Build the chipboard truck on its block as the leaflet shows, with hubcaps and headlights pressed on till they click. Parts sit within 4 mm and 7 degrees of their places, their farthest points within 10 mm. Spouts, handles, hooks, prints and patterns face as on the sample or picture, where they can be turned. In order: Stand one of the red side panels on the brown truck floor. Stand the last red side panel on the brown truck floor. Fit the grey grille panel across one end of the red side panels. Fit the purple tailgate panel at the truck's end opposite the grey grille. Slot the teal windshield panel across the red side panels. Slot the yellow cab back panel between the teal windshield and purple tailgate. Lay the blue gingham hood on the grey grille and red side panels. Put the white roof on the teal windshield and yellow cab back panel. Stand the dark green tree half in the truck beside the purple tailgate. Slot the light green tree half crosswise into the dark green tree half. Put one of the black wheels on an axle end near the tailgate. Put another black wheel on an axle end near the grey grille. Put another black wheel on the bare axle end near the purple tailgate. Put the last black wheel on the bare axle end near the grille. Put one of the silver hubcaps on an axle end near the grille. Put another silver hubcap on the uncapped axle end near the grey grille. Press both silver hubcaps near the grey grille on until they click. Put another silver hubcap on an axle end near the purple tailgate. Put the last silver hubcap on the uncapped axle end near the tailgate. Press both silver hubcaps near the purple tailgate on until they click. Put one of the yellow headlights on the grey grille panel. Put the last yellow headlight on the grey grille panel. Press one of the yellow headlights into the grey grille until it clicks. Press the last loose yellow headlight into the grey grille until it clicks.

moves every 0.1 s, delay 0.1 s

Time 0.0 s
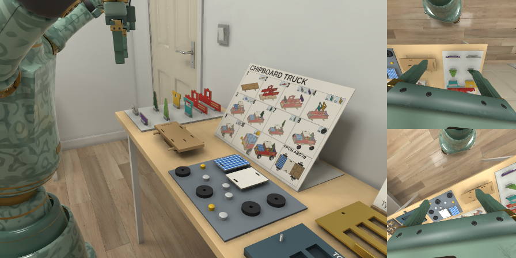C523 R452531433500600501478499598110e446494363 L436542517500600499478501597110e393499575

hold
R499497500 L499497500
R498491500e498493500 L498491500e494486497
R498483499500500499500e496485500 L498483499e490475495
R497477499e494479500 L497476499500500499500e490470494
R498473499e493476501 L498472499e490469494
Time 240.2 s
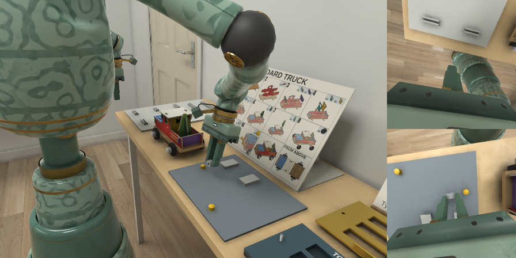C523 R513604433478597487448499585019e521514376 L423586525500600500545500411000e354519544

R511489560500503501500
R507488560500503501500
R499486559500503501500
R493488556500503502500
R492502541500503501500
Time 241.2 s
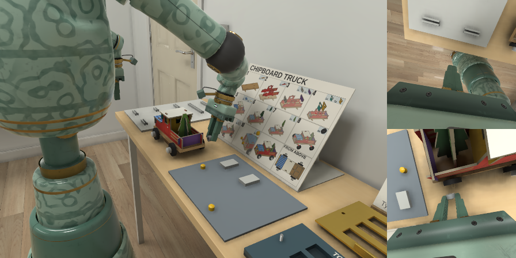C523 R514606474471595487455499589019e516525416 L423586525500600500545500411000e354519544

hold
hold
R500500500
hold
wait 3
R496501502
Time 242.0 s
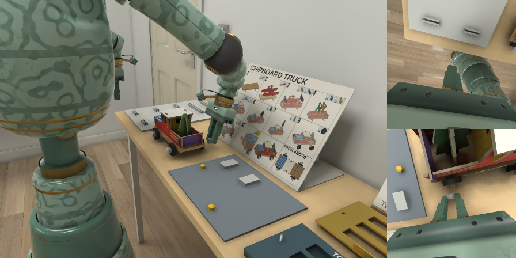C523 R514608474471595487455498589019e515526417 L423586525500600500545500411000e354519544

R492503504501499499500
R492503503
R493502501
R495501499
R497500498
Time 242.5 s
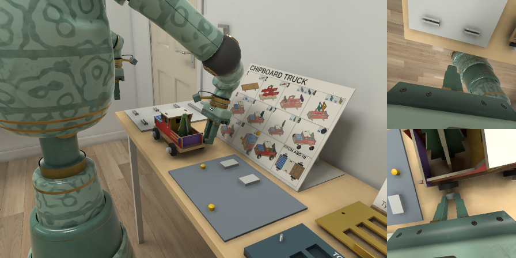C523 R511609475472595488454498589019e514527417 L423586525500600500545500411000e354519544

R498500498
hold
R499500499
R498500500
hold
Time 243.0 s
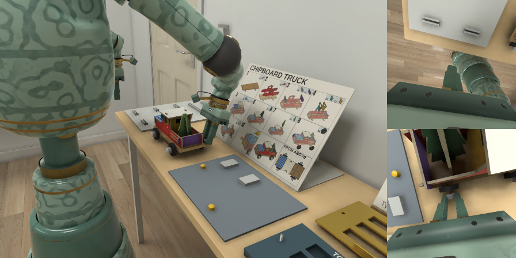C523 R510609475472595488455498589019e514527417 L423586525500600500545500411000e354519544

R498499499
hold
R498500499
R497500498
R496500498
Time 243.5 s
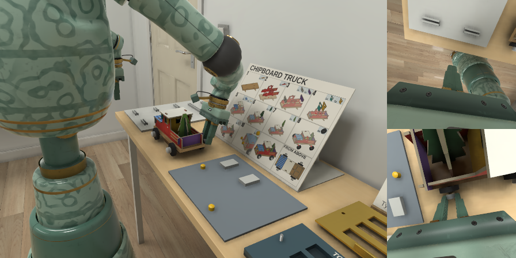C523 R510609475472595488454498589019e515527416 L423586525500600500545500411000e354519544

hold
hold
hold
hold
hold
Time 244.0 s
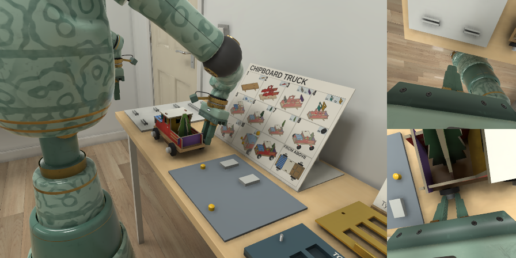C523 R509609474472595488454498589019e515527416 L423586525500600500545500411000e354519544

hold
R500500500500500500510 L503493495
R500498500 L506489486500500499500
R504487501 L514497468499500497500
R507478502502500500485 L522509451498499496500
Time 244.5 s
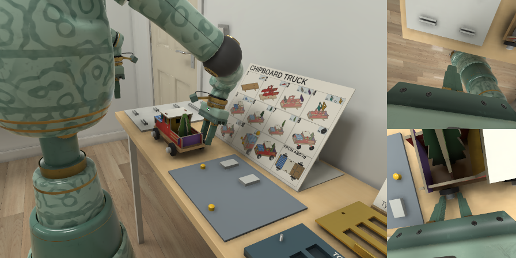C523 R509608474472595488454498589029e515527416 L425584521501600500545499411000e356518544

R508485504511501500500 L526514442497499495500e529530480
R508497506519502499487 L528515440497500494500
R506509504519502499500 L530515441497500494500
R504516503514501499500 L533516443497500494500
R501515502508501499500 L537517447497500494500
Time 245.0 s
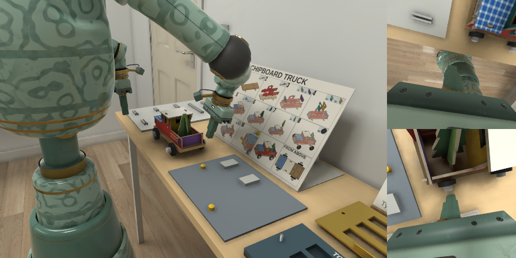C523 R513605477474596511456478587000e518526405 L440591490510599494545490411000e371532534

R500509501 L541516449497500494500
L545516452497500494500
L547516455496499494500
L547516458496499494500e532509459
L543516462497500494500
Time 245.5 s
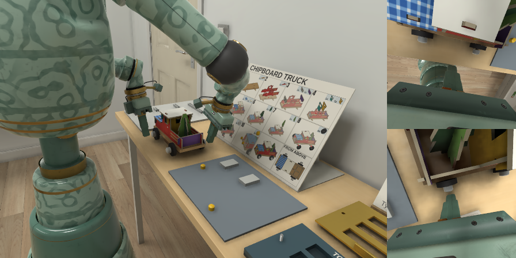C523 R513609477475596516457475586000e516528403 L463600463519597488545480413000e391542514

L530516475498500495500
L516516488499500497500
L506513496
L501508500
hold
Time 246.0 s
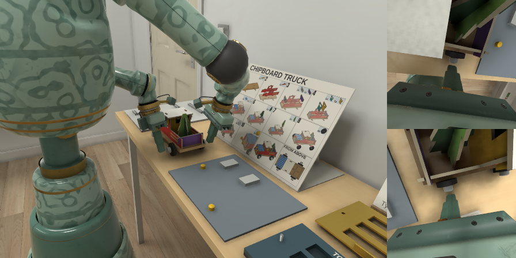C523 R513609477475596516457475586000e516528403 L474608453524596486544476413000e401543501

L499501501
hold
hold
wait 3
R496503498 L503503501500499500500
R493505496500500501500 L506505501500497499500
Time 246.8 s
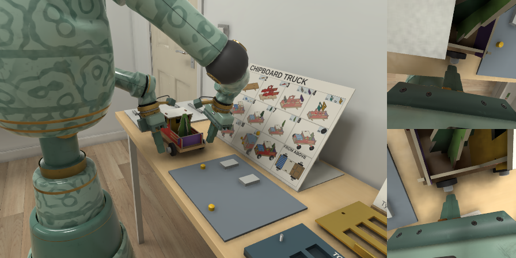C523 R513609477475596516457475586000e516528403 L474609454525596486544476413000e400543501

R493504497 L506503501
R495501498 L504500501
R495500498 L504499502
R493501497 L506499503
R491502496 L508498504
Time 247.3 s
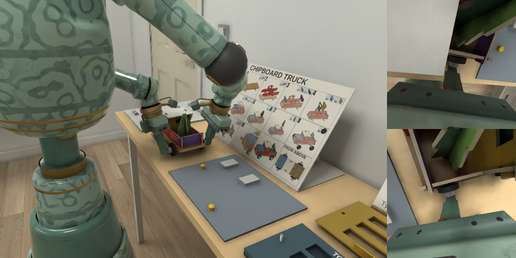C523 R511610476475596516457474587000e515529402 L476610454525596486546475414000e402543499

R490502495 L509498505
R489502495
L508498506501499498500
hold
hold
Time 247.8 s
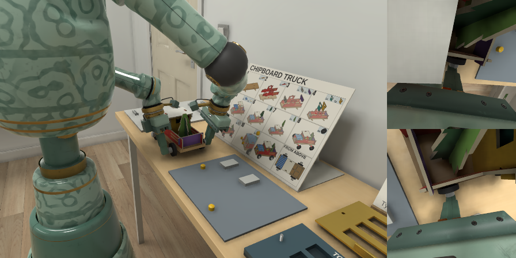C523 R511610476477596517457474587000e515529401 L477610454523596485546475415000e403542499

hold
R491502496 L505498504
R494502497 L503498503
R496501499 L501499502
R499500500 L499500501
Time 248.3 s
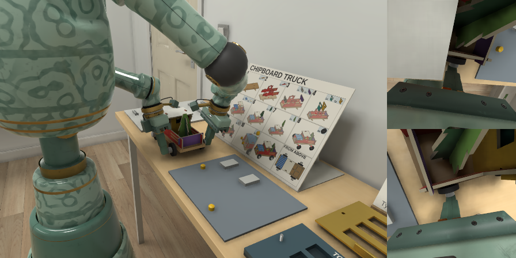C523 R511610476476596517457474587000e515529401 L477610454524596485546475415000e402543499

R502499502 L496500499
R506497503 L493498497
R510489503499499500500 L489490496
R513478500499496497500 L486482500500500500523
R516467485499487492500 L481477515499500501500
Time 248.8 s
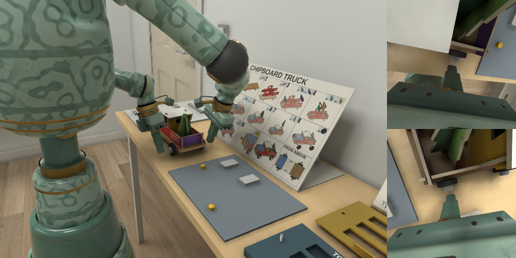C523 R514607477475596515456475586000e516528403 L473607453526596486546475415003e400544500

R518459469498477487500 L477477529499501502510
R519456462496473485500 L479482529
R518457463495473486500 L485487522
R514467470495478490500 L492493512
R510477479495484493500
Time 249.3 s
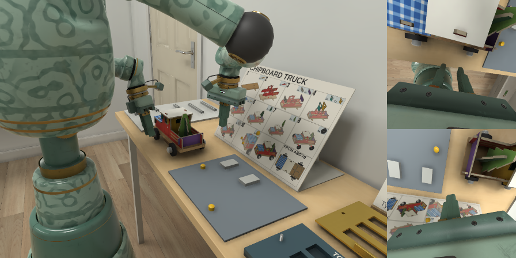C523 R524586461495600503421494561000e524515390 L464598465524596485545475414028e390542513

R505488489497491496500
hold
hold
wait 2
B500500499
B500497493
